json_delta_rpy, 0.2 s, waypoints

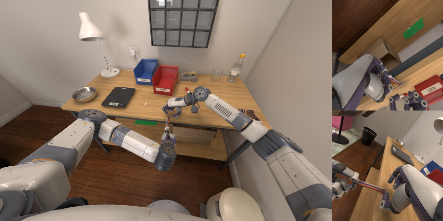R 564 56 766, -5 26 -97, 14 96 25, 16, tips 17 26 106, 17 68 108, 6 44 74, -10 40 66, -21 39 60. L 494 56 731, 100 1 7, -7 0 100, 0, tips 17 -38 105, 19 -51 107, 7 -45 63, -10 -42 56, -22 -42 51. Head 8 46. Camera 130 12 1248, 69 10 -71, 15 -99 0

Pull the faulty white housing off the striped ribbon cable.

{"right": {"position": {"x": -1.1, "y": -0.2, "z": 2.1}, "rotation": {"roll": 2.5, "pitch": -2.0, "yaw": -1.3}, "thumb": {"thumb_x": 0.1, "thumb_y": 0.1, "thumb_z": 0.0}, "middle": {"middle_x": 0.0, "middle_y": 0.1, "middle_z": 0.0}, "ring": {"ring_x": 0.0, "ring_y": -0.1, "ring_z": -0.7}, "little": {"little_x": 0.6, "little_y": 0.2, "little_z": -0.6}}, "left": {"position": {"x": 0.0, "y": 0.1, "z": -0.1}, "thumb": {"thumb_x": 3.3, "thumb_y": -20.9, "thumb_z": -14.9}, "index": {"index_x": 5.2, "index_y": 19.9, "index_z": -16.2}, "middle": {"middle_x": 0.0, "middle_y": 0.5, "middle_z": 0.2}, "ring": {"ring_x": -0.1, "ring_y": -0.2, "ring_z": -0.2}, "little": {"little_x": 0.5, "little_y": 0.4, "little_z": 0.3}}}
